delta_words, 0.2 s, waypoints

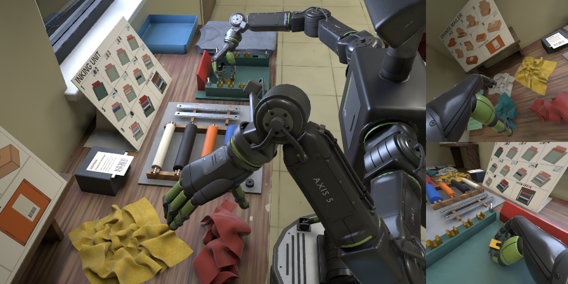R 15 798 1232, 20 82 -54, -94 0 -35, 15, tips 15 26 124, 15 68 125, 7 44 74, -10 40 66, -21 39 59. L -31 500 387, -1 100 0, 99 1 11, 96, tips 15 12 123, 21 -106 124, 4 -106 125, -13 -107 122, -28 -104 102. Base. Camera 829, -3 67 74, 100 5 0

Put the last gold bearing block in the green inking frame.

R down 4 tipaway 0 close 4t500504500i500496500m500500500r500500500l500500500 L right 0 tipaway 0 B500500500
